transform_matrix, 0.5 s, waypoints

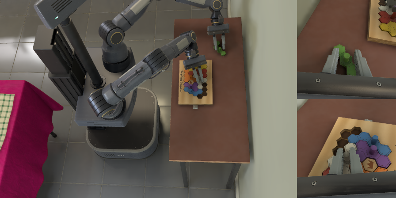R 524 -8 796, 28 -79 -55, -94 -33 0, 11. L 630 195 788, 11 -82 -57, -99 -13 0, 30. Base. Camera 519 -868 2386, -14 42 -89, 99 7 -13
right matrix: 0.185 -0.942 0.279 0.524 -0.517 -0.335 -0.788 -0.008 0.836 0.002 -0.549 0.796; gripper: 0.011
left matrix: 0.075 -0.991 0.109 0.630 -0.563 -0.133 -0.816 0.195 0.823 0.000 -0.567 0.788; gripper: 0.030
base: 0.000 0.000 0.000

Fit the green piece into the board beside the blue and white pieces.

right matrix: 0.185 -0.942 0.279 0.524 -0.517 -0.335 -0.788 -0.008 0.836 0.001 -0.549 0.802; gripper: 0.030
left matrix: 0.074 -0.991 0.110 0.630 -0.564 -0.133 -0.815 0.194 0.822 -0.002 -0.569 0.794; gripper: 0.000
